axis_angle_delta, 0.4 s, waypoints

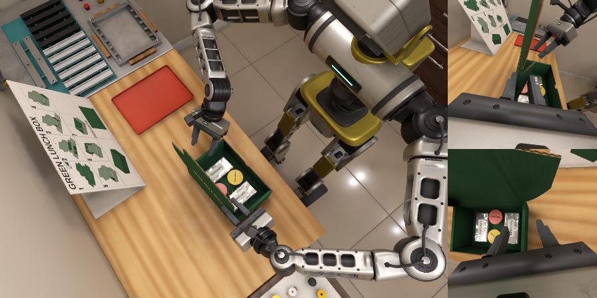R 462 -134 128, 46 23 -86, 32 -94 -8, 56. L 508 73 168, 8 -92 -38, -100 -9 0, 23. Base. Camera 620 194 1038, -21 -29 -93, -81 58 0

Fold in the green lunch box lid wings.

right position: 0.6 -3.5 0.5; rotation: 0.40 -0.61 0.68 18.0; gripper: 5.3
left position: 0.0 0.0 0.0; rotation: 0.31 -0.55 -0.77 0.4; gripper: 2.1
base: 0.0 0.0 0.0
